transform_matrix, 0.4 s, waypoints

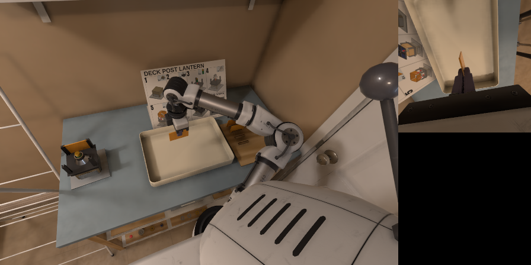R 642 -13 176, 1 -5 -100, -100 -3 -1, 2. Base. Camera 206 117 789, 54 -27 -80, -34 -93 9
matrix: 0.027 -1.000 0.008 0.642 -0.998 -0.027 -0.048 -0.013 0.048 -0.006 -0.999 0.176; gripper: 0.002
base: 0.000 0.000 0.000

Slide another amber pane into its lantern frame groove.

matrix: 0.048 -0.999 0.006 0.643 -0.997 -0.048 -0.063 0.139 0.063 -0.003 -0.998 0.201; gripper: 0.000
